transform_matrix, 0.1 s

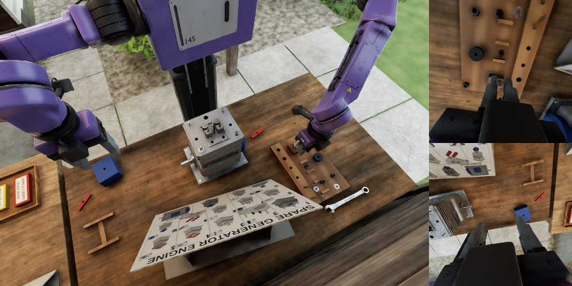R 390 -383 1126, 0 0 -100, -1 -100 0, 60. L 512 170 879, 1 0 -100, -1 -100 0, 16. Base. Camera 673 -217 1539, -43 16 -89, 43 90 -4
right matrix: 1.000 -0.011 -0.001 0.390 -0.011 -1.000 -0.002 -0.383 -0.001 0.002 -1.000 1.126; gripper: 0.060
left matrix: 1.000 -0.012 0.007 0.512 -0.012 -1.000 -0.003 0.170 0.007 0.003 -1.000 0.879; gripper: 0.016
base: 0.000 0.000 0.000

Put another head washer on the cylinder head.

left matrix: 1.000 -0.011 0.003 0.492 -0.011 -1.000 -0.002 0.146 0.003 0.002 -1.000 0.934; gripper: 0.013
base: 0.000 0.000 -0.001
